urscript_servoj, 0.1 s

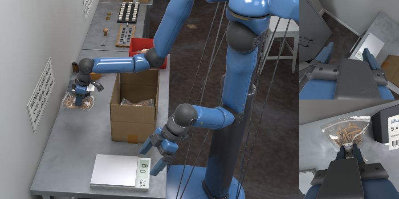R joints 10 14 81 -4 -80 16, 567 -317 922, 23 -11 -97, -43 -90 0, 27. L joints 21 -11 136 11 -92 -16, 442 304 1102, 57 1 -82, 1 -100 0, 94. Torso joints 829. Base. Camera 773 1099 2112, -29 -71 -64, -93 36 2
servoj([0.1727, 0.2413, 1.4114, -0.0712, -1.4038, 0.2787]) # right
rq_move(182) # right
servoj([0.3585, -0.1841, 2.3796, 0.1974, -1.6135, -0.2845]) # left
rq_move(1) # left
set_torso([0.829])
set_base([0.000, 0.000, 0.0000])

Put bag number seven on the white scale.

servoj([0.0467, 0.2305, 1.5518, -0.1009, -1.5352, 0.3929]) # right
rq_move(185) # right
servoj([0.3618, -0.1843, 2.3793, 0.1998, -1.6135, -0.2868]) # left
rq_move(0) # left
